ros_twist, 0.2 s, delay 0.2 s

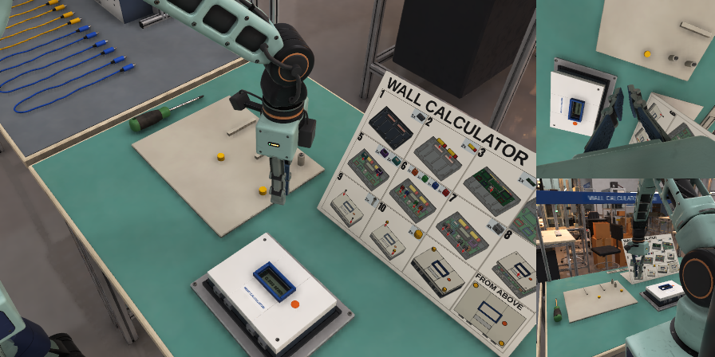R 551 -132 113, -1 0 -100, 84 54 -1, 13. Base. Camera 140 -582 790, 44 52 -73, 76 -65 0

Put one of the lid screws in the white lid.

twist: {linear: {x: 0.135, y: 0.139, z: -0.003}, angular: {x: -0.01, y: -0.03, z: 0.69}}
gripper: {position: 0.013}
cmd_vel: {linear: {x: 0.000, y: 0.000}, angular: {z: 0.00}}
